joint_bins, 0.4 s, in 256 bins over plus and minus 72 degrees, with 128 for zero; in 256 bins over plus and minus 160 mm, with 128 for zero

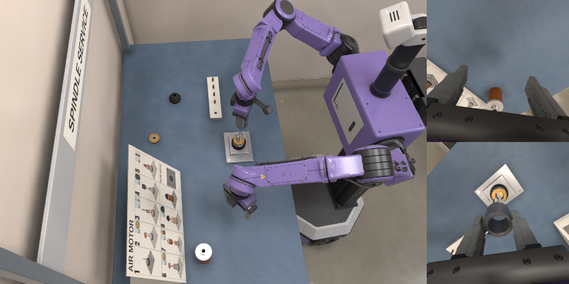R joints 120 24 76 89 -27 -110 131, 493 -53 224, 0 0 -100, 56 83 0, 43. L joints 146 13 14 82 3 -80 66, 570 247 194, 1 0 -100, -52 85 0, 94. Torso joints 721. Base. Camera 722 618 1354, -8 -46 -88, -98 18 0

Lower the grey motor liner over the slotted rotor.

119 129 126 133 115 138 129 90 128 128 128 128 128 128 128 255 128 128 128 128
